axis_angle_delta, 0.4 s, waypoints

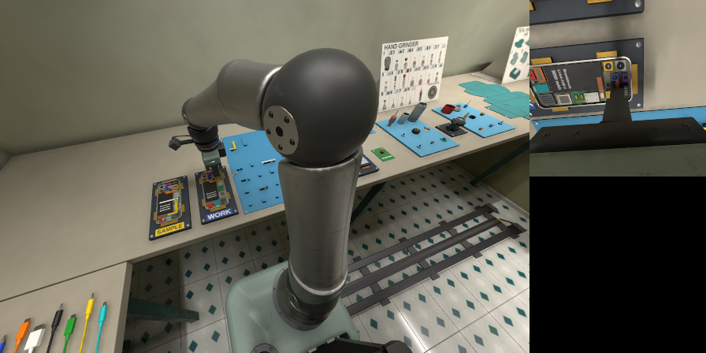R 444 146 27, 1 1 -100, 100 -1 1, 0. Camera 4 124 485, 61 -21 -76, -33 -94 0

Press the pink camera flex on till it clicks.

position: 0.0 -1.6 1.1; rotation: -0.22 0.98 0.03 0.7; gripper: 1.5
